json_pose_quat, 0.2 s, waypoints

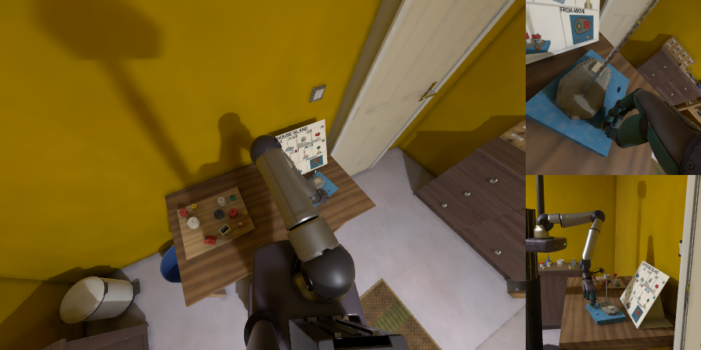R 446 -164 849, 0 0 -100, 56 -83 1, 3, tips 15 37 124, 23 56 125, 6 55 124, -10 43 56, -22 42 51. Base. Camera 14 151 1758, 56 -3 -83, -5 -100 0
{"arm": {"position": [0.446, -0.164, 0.849], "rotation": [0.003, 0.956, 0.293, 0.000], "gripper": 0.003, "thumb": [0.015, 0.037, 0.124], "index": [0.023, 0.056, 0.125], "middle": [0.006, 0.055, 0.124], "ring": [-0.010, 0.043, 0.056], "little": [-0.022, 0.042, 0.051]}, "base": [0.000, 0.000, 0.000]}

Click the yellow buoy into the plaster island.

{"arm": {"position": [0.446, -0.165, 0.850], "gripper": 0.000, "thumb": [0.015, 0.039, 0.124], "index": [0.023, 0.054, 0.125], "middle": [0.007, 0.054, 0.124], "little": [-0.021, 0.042, 0.051]}}
